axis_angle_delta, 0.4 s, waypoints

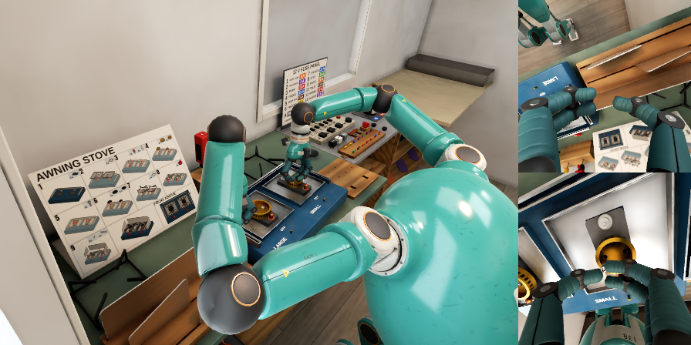R 481 3 105, -7 7 -100, -7 -100 -6, 1, tips 0 -11 129, 12 8 131, -12 7 130. L 331 391 224, 0 0 -100, 25 97 0, 20, tips 0 19 129, 12 -18 131, -12 -18 131. Base. Camera -137 725 752, 62 -56 -55, -64 -76 5

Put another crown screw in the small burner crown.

right position: 0.4 -0.2 0.0; rotation: 0.76 -0.52 0.38 0.2; gripper: 0.0; thumb: 0.0 0.0 0.0; index: 0.0 -0.1 -0.1; middle: 0.0 0.0 0.0
left position: 0.0 0.0 0.0; gripper: 2.1; thumb: 0.0 0.0 0.0; index: 0.0 0.0 0.0; middle: 0.0 0.0 0.0
base: 0.0 0.0 0.0
